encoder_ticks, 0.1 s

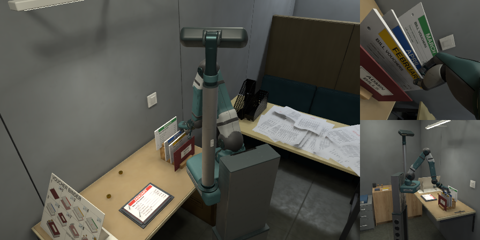R joints -7 28 142 -41 -30, 504 53 202, 32 -26 -91, 85 51 15, 1, tips 15 39 123, 20 54 125, 5 55 124. Torso joints 879. Base. Camera -771 536 1188, 79 -28 -54, -36 -93 -4
1965,2371,3663,1580,1707,1,15,39,123,20,54,125,5,55,124,879,0,0,2048

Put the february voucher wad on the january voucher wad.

1963,2261,3649,1753,1700,0,20,74,104,19,30,112,5,43,118,879,0,0,2048
